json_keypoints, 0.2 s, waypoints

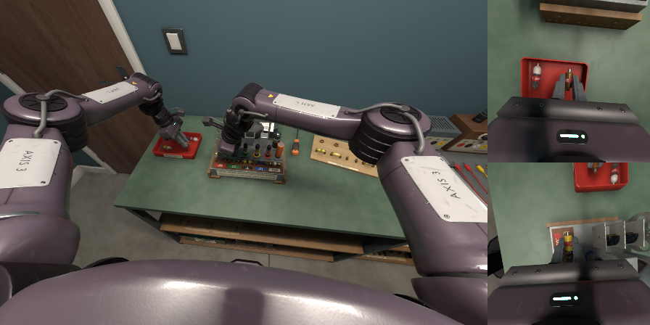R 535 148 115, 10 40 -91, 99 -1 10, 13. L 619 333 68, 1 -34 -94, -100 0 0, 13. Base. Camera 132 12 611, 60 6 -80, 11 -99 0
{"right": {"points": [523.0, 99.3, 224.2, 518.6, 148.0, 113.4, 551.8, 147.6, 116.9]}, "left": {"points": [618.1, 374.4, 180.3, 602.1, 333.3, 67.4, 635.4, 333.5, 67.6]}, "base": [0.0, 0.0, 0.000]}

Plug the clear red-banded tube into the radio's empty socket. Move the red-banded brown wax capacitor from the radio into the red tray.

{"right": {"points": [523.4, 101.6, 210.4, 526.1, 150.6, 100.4, 546.0, 150.2, 102.6]}, "left": {"points": [618.0, 373.8, 180.0, 608.6, 332.9, 67.2, 628.8, 333.0, 67.2]}}
